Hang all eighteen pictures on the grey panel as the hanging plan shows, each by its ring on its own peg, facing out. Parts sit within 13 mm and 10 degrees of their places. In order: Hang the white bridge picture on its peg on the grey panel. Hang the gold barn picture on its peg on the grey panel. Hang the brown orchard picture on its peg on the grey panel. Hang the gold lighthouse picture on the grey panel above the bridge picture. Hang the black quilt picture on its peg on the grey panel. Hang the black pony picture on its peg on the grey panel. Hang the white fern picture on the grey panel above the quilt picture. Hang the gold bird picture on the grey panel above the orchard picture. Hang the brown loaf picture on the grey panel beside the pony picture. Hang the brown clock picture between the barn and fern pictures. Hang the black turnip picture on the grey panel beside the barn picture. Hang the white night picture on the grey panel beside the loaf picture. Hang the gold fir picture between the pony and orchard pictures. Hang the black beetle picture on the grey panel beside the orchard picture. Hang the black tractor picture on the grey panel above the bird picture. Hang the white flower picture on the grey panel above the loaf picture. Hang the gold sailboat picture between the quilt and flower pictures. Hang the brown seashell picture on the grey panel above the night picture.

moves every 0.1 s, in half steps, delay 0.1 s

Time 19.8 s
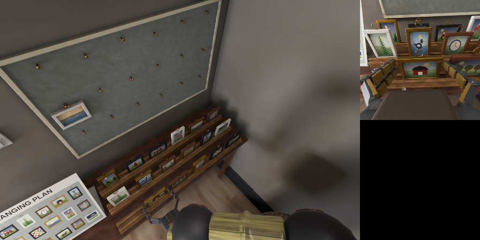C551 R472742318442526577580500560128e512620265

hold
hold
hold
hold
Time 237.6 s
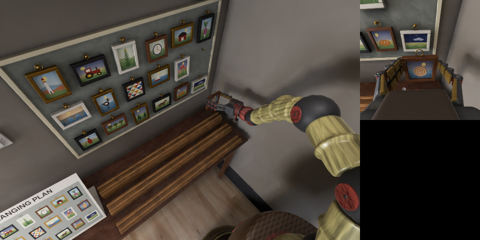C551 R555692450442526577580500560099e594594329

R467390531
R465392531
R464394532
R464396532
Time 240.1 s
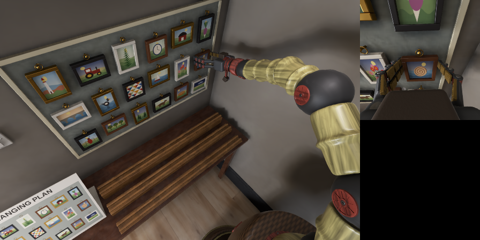C551 R534639472442526577580500560099e585573326

hold
R499498496
R499498496500500500512
hold
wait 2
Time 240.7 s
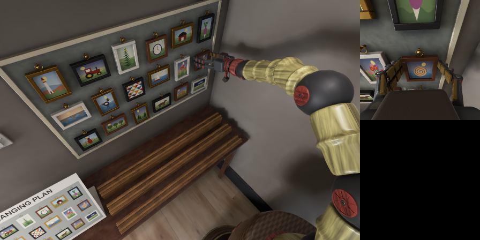C551 R534640472442526577580500560099e585573326

hold
hold
hold
R505494488
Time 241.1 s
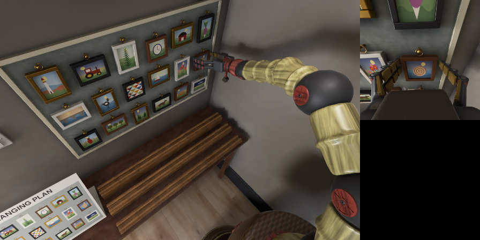C551 R534640472442526577580500560111e585573326

R513494480
R527494463
R536496447500500500521
R545494434
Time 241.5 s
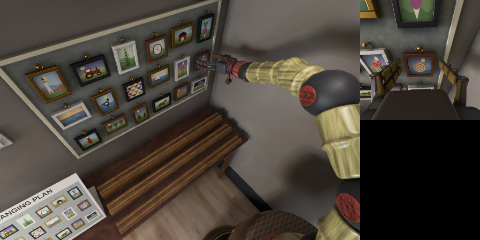C551 R538640467442526577580500560111e586571323

R550494429
R546496436
R535498450
R521500467
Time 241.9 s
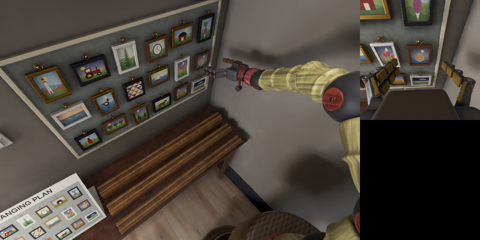C551 R548639454442526578580500560127e591565314

R512498478
hold
R502496493
hold
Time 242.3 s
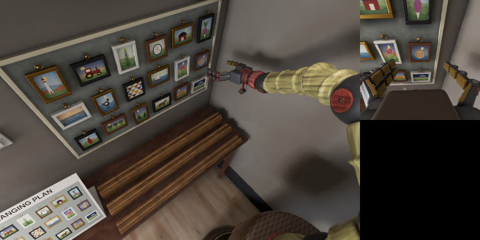C551 R551640450442526577580500560132e592563310

hold
hold
hold
hold
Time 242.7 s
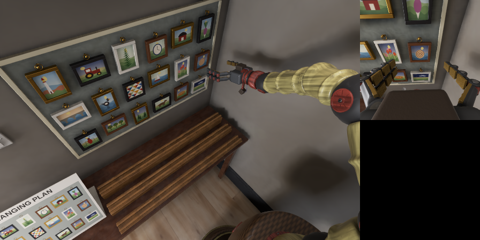C551 R551640450442526577580500560132e592563310

hold
hold
hold
hold
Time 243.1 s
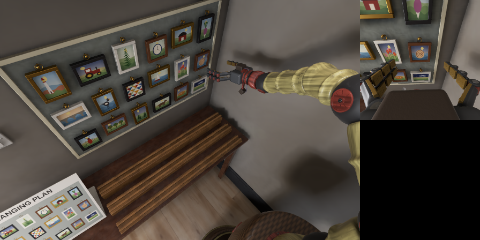C551 R551640450442526577580500560132e592563310

done
